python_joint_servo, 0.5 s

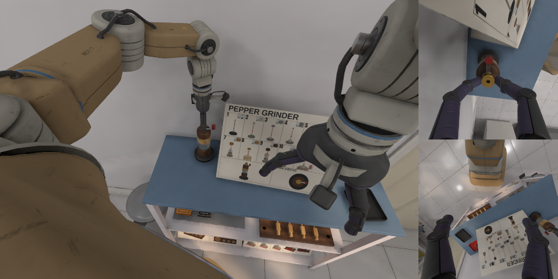R joints 123 -14 -89 87 -84 32 103, 283 30 406, 0 0 -100, 0 100 0, 126, tips 0 -74 146, 0 74 147. L joints 88 41 -103 63 -76 5 157, 455 416 189, 0 0 -100, -72 -70 0, 21, tips 0 19 147, 0 -19 147. Torso joints 624. Base. Head 41 49. Camera 75 54 710, 49 43 -76, 66 -75 0
right.servo_j([2.141, -0.249, -1.555, 1.519, -1.463, 0.552, 1.803])
right.gripper.move(0.126)
right.move_thumb(0.000, -0.074, 0.146)
right.move_index(0.000, 0.074, 0.147)
left.servo_j([1.536, 0.716, -1.803, 1.092, -1.326, 0.087, 2.733])
left.gripper.move(0.021)
left.move_thumb(0.000, 0.019, 0.147)
left.move_index(0.000, -0.019, 0.147)
torso.move(0.624)
base.move(0.000, 0.000, 0.000)
head.move(0.718, 0.856)

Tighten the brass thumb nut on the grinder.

right.servo_j([2.140, -0.249, -1.555, 1.520, -1.463, 0.551, 1.804])
left.servo_j([1.611, 0.701, -1.980, 1.132, -1.229, 0.184, 2.022])
left.gripper.move(0.004)
left.move_thumb(0.000, 0.003, 0.140)
left.move_index(0.000, 0.004, 0.137)
